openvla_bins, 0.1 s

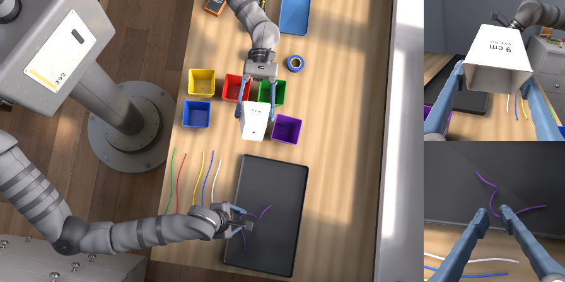R 93 246 1094, 49 14 86, 6 98 -19, 17. L 126 -77 1019, -14 99 -8, -99 -13 3, 83. Camera 1211, 0 -16 -99

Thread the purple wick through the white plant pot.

128 129 128 130 130 142 35 128 128 128 128 128 128 151
